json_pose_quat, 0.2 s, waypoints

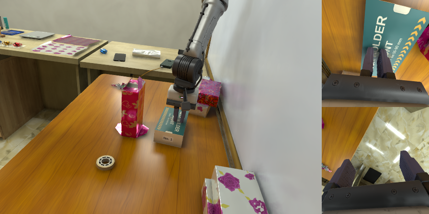R 435 15 1026, 9 20 -98, 68 -73 -9, 94. L 270 546 782, 0 0 -100, -13 -99 0, 12. Camera 912 503 1156, -88 -3 -47, -9 99 10
{"right": {"position": [0.435, 0.015, 1.026], "rotation": [0.076, -0.926, -0.361, -0.076], "gripper": 0.094}, "left": {"position": [0.270, 0.546, 0.782], "rotation": [0.001, 0.998, -0.063, 0.001], "gripper": 0.012}}

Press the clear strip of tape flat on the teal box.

{"left": {"position": [0.270, 0.547, 0.782]}}
